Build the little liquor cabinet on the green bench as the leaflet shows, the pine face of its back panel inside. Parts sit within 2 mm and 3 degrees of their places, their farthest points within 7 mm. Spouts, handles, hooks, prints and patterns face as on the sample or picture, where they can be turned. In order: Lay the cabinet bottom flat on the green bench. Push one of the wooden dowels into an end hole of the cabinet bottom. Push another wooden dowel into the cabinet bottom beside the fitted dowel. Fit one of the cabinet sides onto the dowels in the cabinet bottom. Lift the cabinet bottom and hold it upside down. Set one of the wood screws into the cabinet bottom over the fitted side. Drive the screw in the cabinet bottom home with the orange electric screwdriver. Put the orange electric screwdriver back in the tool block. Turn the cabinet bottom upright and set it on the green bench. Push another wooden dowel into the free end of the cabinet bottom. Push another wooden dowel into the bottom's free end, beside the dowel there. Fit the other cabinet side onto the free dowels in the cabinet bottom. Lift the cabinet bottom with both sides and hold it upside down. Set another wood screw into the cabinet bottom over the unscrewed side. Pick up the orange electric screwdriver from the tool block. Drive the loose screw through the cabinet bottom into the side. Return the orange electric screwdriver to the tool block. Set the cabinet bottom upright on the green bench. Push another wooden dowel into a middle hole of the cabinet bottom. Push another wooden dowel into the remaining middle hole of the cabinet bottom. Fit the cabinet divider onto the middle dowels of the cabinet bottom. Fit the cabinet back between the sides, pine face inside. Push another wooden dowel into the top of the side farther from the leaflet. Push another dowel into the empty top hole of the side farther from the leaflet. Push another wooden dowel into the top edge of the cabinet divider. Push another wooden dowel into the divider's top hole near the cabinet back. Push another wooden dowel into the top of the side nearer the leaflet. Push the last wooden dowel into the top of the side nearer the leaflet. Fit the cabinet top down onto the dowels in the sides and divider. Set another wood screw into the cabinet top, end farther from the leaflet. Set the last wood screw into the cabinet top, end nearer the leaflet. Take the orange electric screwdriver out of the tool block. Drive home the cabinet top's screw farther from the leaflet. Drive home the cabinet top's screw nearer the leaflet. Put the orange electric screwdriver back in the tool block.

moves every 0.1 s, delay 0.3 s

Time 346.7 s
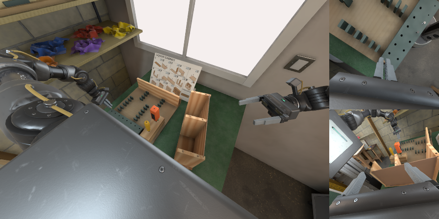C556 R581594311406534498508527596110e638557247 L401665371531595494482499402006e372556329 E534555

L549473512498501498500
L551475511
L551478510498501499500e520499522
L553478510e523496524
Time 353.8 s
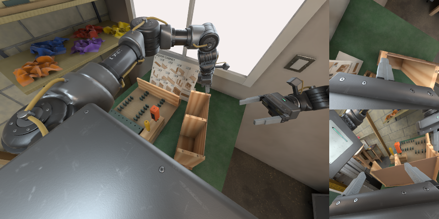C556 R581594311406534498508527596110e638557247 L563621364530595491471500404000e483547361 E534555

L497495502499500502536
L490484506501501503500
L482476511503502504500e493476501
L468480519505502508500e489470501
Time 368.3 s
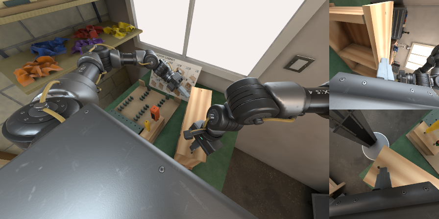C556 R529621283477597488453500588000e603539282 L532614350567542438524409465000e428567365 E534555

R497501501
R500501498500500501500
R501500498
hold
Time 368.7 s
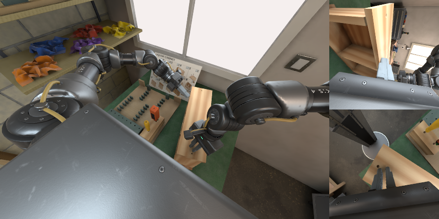C556 R529620282478597488453500588010e603538281 L532615349569538438522408468000e426569362 E534555

R500495500 L503499500501502503500
R499489500 L506497499504503506500
R500486500 L512495496508504509500
R501488499 L517495493511505512500
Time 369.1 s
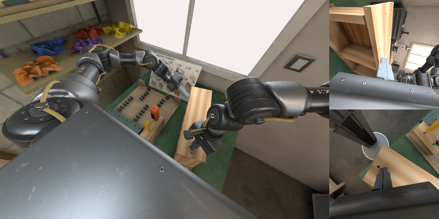C556 R529621282477597488453500588000e603539282 L532615349569538438522408468000e426569363 E534555

R501492499 L520496494513506513500
L520498496514506514500
L518500499514506513500
L518501502514506513500e547467500
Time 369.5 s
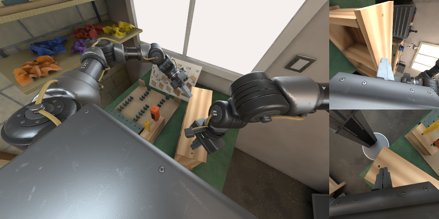C556 R529616282477597488453500588000e604535281 L536614348560551438530414458000e435563365 E534555

L516502504515506513500
L516502506516505513500
L514502509516504513500
L513502511516504512500
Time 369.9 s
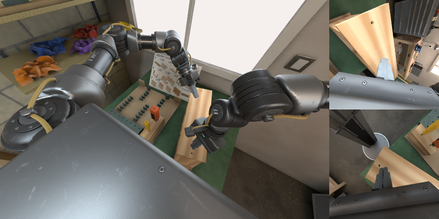C556 R529615282477597488453500588000e603535280 L544613347543572446540431440000e453551367 E534555

L511502514516504511500
R500500500 L509502515517504511500
L508501516517503511500
L507501515517503511500
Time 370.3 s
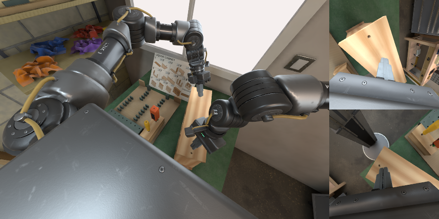C556 R529616282477597488453500588000e603535281 L549614351526589462546454424000e471539364 E534555

L506502514517503510500
L504503513515503509500
L502507509511502506500
L501513505507501504500
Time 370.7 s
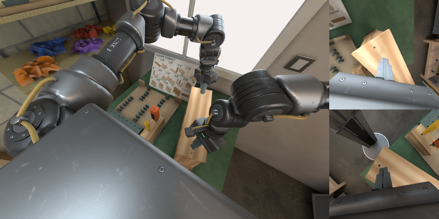C556 R529616282477597488453500588000e603535280 L553615357510598483547480414000e487532357 E534555

L500515503
L500514502
L500512501e502505500
L500512501
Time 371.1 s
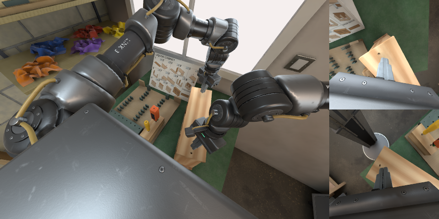C556 R529616282477597488453500588000e603535281 L554618361500600499546499411000e496530352 E534555

L500516501
L501519501
L501520502
hold
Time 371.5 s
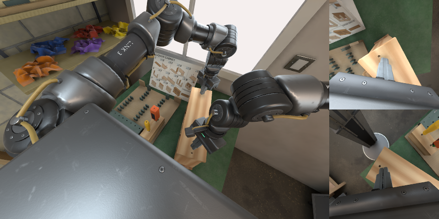C556 R529615282477597488453500588000e604535281 L555621362500600500546500411000e498532352 E534555

L500510501
L499499500
L493488499499502500500
L484477499498505499522
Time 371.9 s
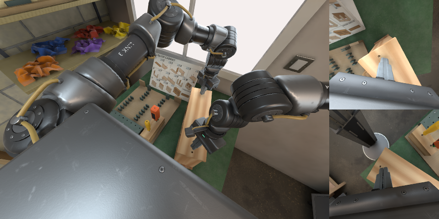C556 R529616282478597489453499588000e604535282 L555622363500600500546500411000e499533352 E534555

L468477499497510498500
L453486500496515498500e452485519
L444496502496518498500e444489520
L443502504496518498500e442495518
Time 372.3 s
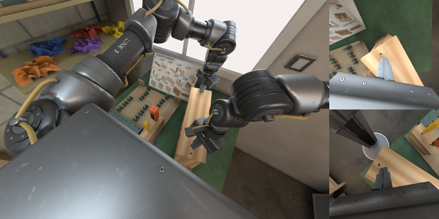C556 R529615282477597488453500588000e603535280 L551617361500600499543499410000e493529352 E534555

L444508504496517498500e442500515
L445510502496517497500e443503511
L445511498496516497500
L445513496497516497500
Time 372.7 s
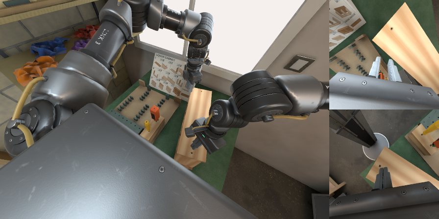C556 R529616282477597488453500588000e604535281 L531615362502600494521494402022e472525360 E534555

L445516495497516497500
L446518494497515496500
L447520492497514496500
L448521490498515496500
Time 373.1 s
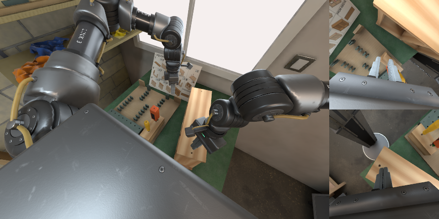C556 R529615282477597488453500588000e604535280 L509619362505599488497488401022e448527364 E534555

L449522487498515496500
L450522485498514496500
L452524484498514496500
L453526482499514495500e450528481
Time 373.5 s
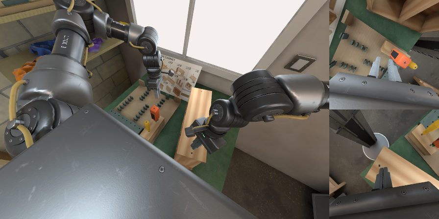C556 R529615282477597488453500588000e604535280 L487627359508598483475486404022e426533363 E534555

L455528481499514495500e453531478
L455529480500514495500e457526475
L458531478500514495500e462522475
L462532477500514494500e466520474
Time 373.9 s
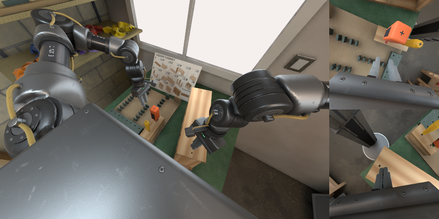C556 R529616282477597488453500588000e604535280 L467637353510597479456486412022e405543357 E534555

L464536475500515494500
L467538476501515494500
L471539479502515494500
L475540480502514495500
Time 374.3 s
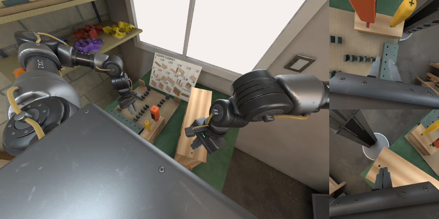C556 R529615282477597488453500588000e604535280 L449650344514596476438490422022e389553346 E534555

L482533485501511496500e495512493
L489524490501508497500
L494513495
L499504499
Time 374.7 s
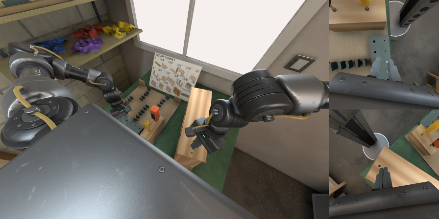C556 R529615282477597488453500588000e604535280 L437666335516595475422497437022e382558340 E534555

hold
hold
hold
R507494500 L499507503
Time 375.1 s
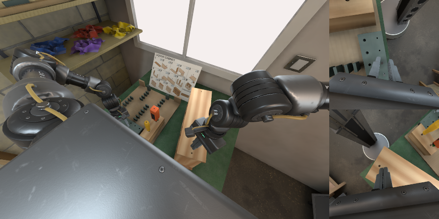C556 R529616282477597488453500588000e604535280 L434673332517595474418499443022e381561339 E534555

R516489500 L499513506500499499500
R529486499 L499515505
R539487497 L500513502501500499478
R547492496501500500500 L500508500501500500500
R550500495
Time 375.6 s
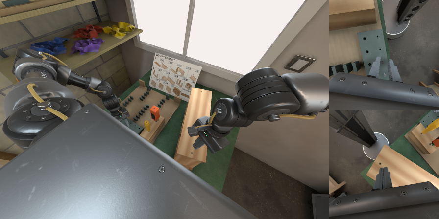C556 R532613282477597488453500588000e607533278 L434676333518595474418500442022e383562340 E534555

R548512492e535507467
R544520491
R539529490
R534534490
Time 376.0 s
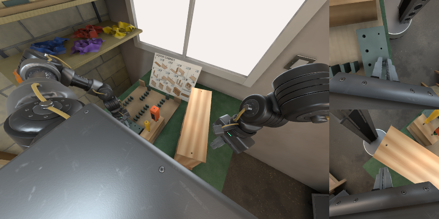C556 R549610281477597489453499588000e621531266 L433679334518595475419500442007e384564341 E534555

R527537490
R520535491499500499500 L500499500
R513527493 L500493500
R507519495 L500486500
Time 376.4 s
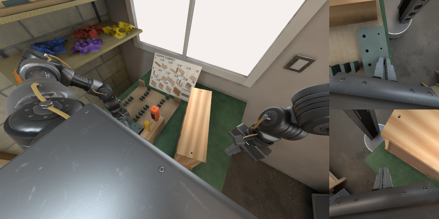C556 R566621277477597489453499588000e633539254 L433679334518595475419500442007e384564341 E534555

R503509498 L500480500
L501475500
R500500500 L507469501500502500500
L514465503500505500500
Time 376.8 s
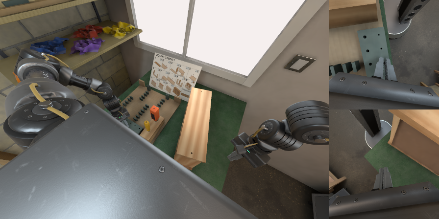C556 R572633274478597488453500588000e636548250 L433676334518595475418500442007e382563339 E534555

L523459505500508501500
L529456505501509501500
L534455503501510501500
L536456501500510500500
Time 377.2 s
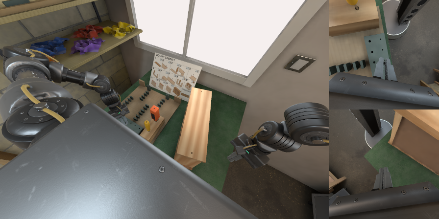C556 R572634274478597488453500588000e637549251 L436664335518595475417501444007e379559337 E534555

L538458499500510500500e529487527
L540459498500511500500e535483529
L541460496500511501500
L542462493500510501500
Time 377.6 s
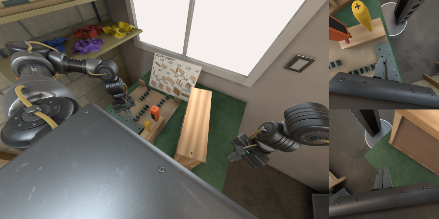C556 R572634274478597488453500588000e636549251 L449646336514596475410501456007e384556343 E534555

L544465489500510500500e549475525
L545467487500510500500e552469523
L544470484500510500500e554470519
L546471481500510500500
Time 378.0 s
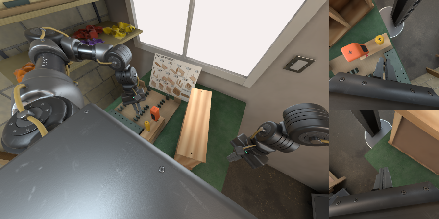C556 R572635274478597488453500588000e636550251 L465631334509596474405500470007e400549354 E534555

L546475478500510500500
L546478476499510500500
L545482472499510500500
L544485469499510500500e562483500
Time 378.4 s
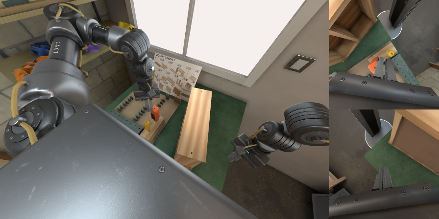C556 R572634274478597488453500588000e636549251 L483617328505596473401500484007e423537363 E534555

L542488465499510500500e563485495
L541491462499510500500e564489491
L538495458499510499500e563493487
L535499456499510499500
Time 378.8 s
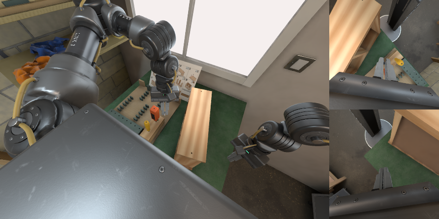C556 R572634274478597488453500588000e636549250 L502609317500596472400500498007e449529364 E534555

L530502452499510499500
L524505450499510500500
L517507451499509500500
L511509454498509500500
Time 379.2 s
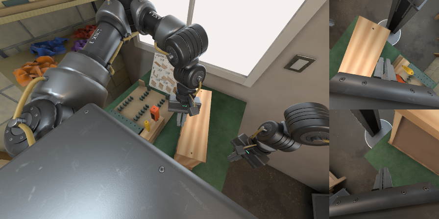C556 R572634274478597488453500588000e636549251 L518607301496596472401500513007e475525360 E534555

L505508463498507500500
L501506475499504499500
L499503488500502499500
L499501496
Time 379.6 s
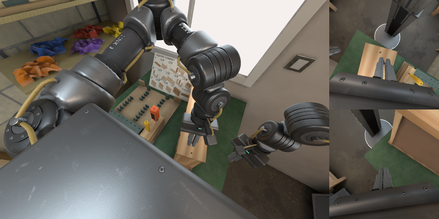C556 R572634274478597488453500588000e636549251 L525609281492595471403499526007e497528350 E534555

hold
hold
hold
L502504504
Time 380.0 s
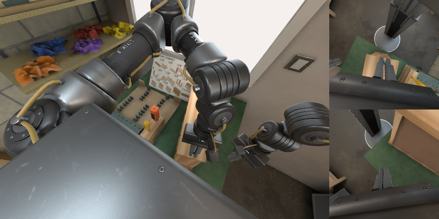C556 R572634274478597488453500588000e636549251 L526611274491595471405500530007e503529346 E534555

L504507508
L503508508
L502507505
L501508502
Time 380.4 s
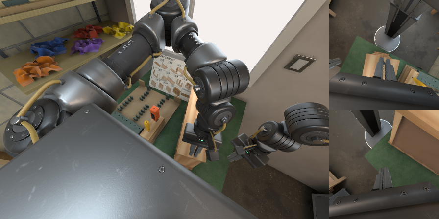C556 R572634274478597488453500588000e636549251 L527612275491595471405500530007e503530347 E534555

L500509501
L500510500
L500510500
L500507500
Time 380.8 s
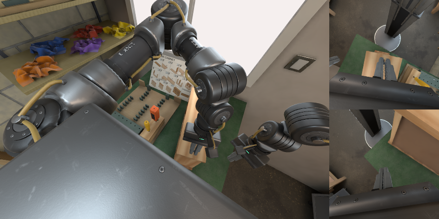C556 R572634274478597488453500588000e636549250 L527615276491595471405500530007e503533348 E534555

hold
hold
hold
L500500500500500500514
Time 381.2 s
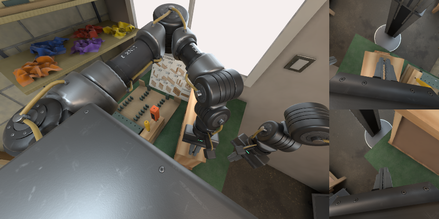C556 R572634274478597488453500588000e636549250 L527619276491595471405500530007e503536348 E534555

hold
hold
hold
L499494500
L499483500e496483499
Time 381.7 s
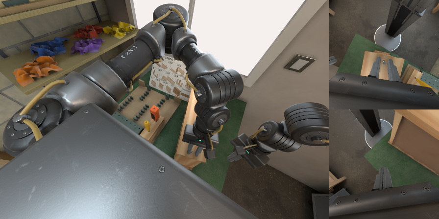C556 R572634274478597488453500588000e636549251 L527619277491595471405500530021e503536348 E534555

L498471505498498500500e484475505
L494462513496494499500
L490459524494489498500
L487461535492486497500
L485468542491485497500
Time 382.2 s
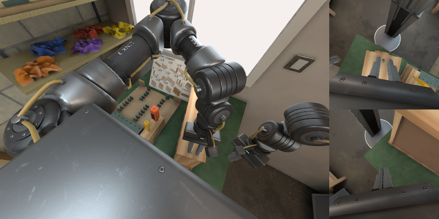C556 R572634274478597488453500588000e636549251 L527613277491595470404501529021e501530349 E534555

L484476546492485497500
L482485547493485498500
L480493548494484498500
L476502548495484498500
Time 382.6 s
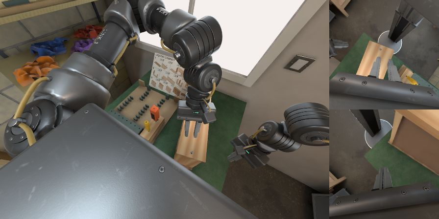C556 R572634274478597488453500588000e636549250 L523597290502592460401506511021e475525359 E534555

L472510546497485499500e435517502
L469516543498486499500e441516496
L469521539498486499500e445518493
L467525536498486500500
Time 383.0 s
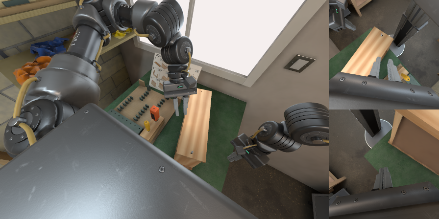C556 R572634274478597488453500588000e636549251 L514593310515587454401510488021e445530365 E534555

L466528532499487501500
L465531529500488501500
L463533525501488501500
L461535522501488501500
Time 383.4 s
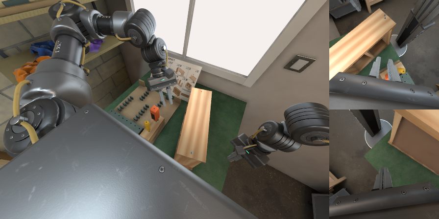C556 R572634274478597488453500588000e636549250 L501602326525585454406510468021e421538362 E534555

L461535519501489502500
L461537515501490502500
L460538512501489503500
L459538509501489503500
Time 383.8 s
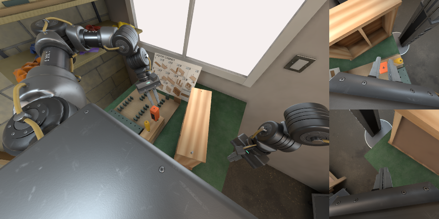C556 R572634274478597488453500588000e636549250 L486615337532586459413509452021e403547356 E534555

L459538507502490503500
L458539504502490504500
L458538501502490504500
L458538498502490504500
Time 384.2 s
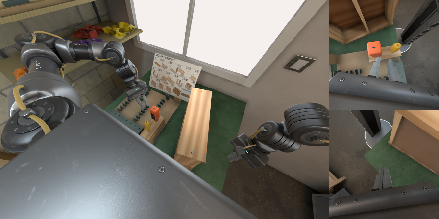C556 R572634274478597488453500588000e636549250 L470630343534587465421507440021e390553347 E534555

L459538496502490505500
L458538494502490506500
L459538492502490506500
L462538492503491506500
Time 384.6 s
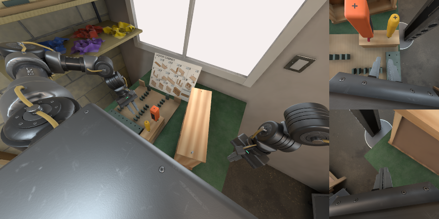C556 R572634274478597488453500588000e636549250 L453646343534590472429505429021e380556338 E534555

L464538491503491506500
L470533492502492505500
L479524495502494504500
L489514497501497503500
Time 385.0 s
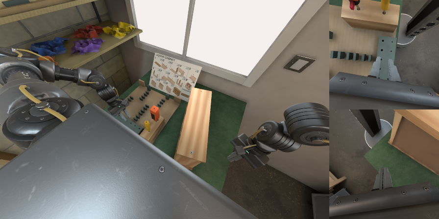C556 R572634274478597488453500588000e636549251 L436662341530593479440501420021e375557332 E534555

L496505499
hold
hold
hold
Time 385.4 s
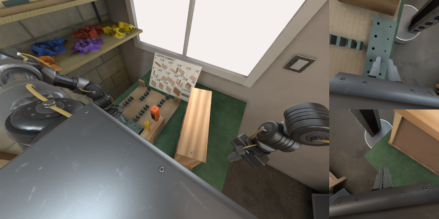C556 R572634274478597488453500588000e637549250 L427673338526595483447500415021e374558331 E534555

L498506502
L496512503501500500500
L496514503
L498512502
L499508501
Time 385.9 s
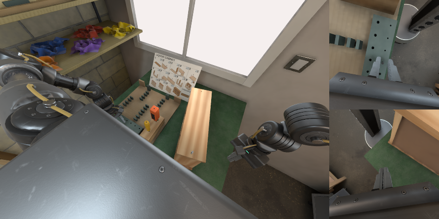C556 R572634274478597488453500588000e636549251 L426674339526595483447500415021e374559332 E534555

hold
hold
L500499499500500500479
hold
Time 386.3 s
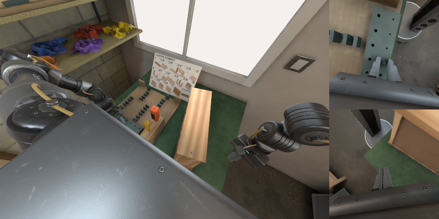C556 R572634274478597488453500588000e636549250 L425679339526595484447500415021e376561333 E534555

hold
hold
L500499500
L500492500
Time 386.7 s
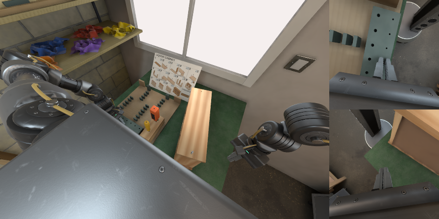C556 R572634274478597488453500588000e636549251 L425679339526595484447500415007e376561333 E534555

L500485500
L501478500
L502474500
L507467504
